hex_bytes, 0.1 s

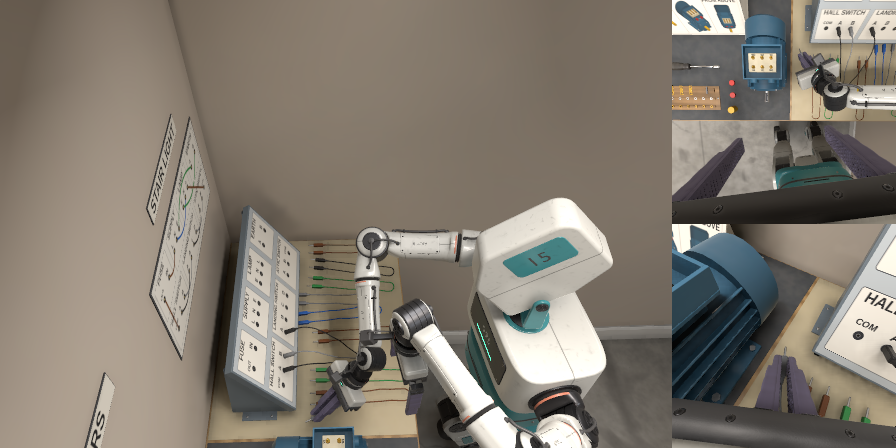R -87 1562 633, -57 79 -25, -39 1 92, 10. L 121 1198 562, 0 100 0, -17 0 99, 128. Base. Camera 2427, -2 76 65, 100 2 0

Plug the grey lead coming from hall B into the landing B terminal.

8508B97197C277F853FFF800800800800800800000800800800
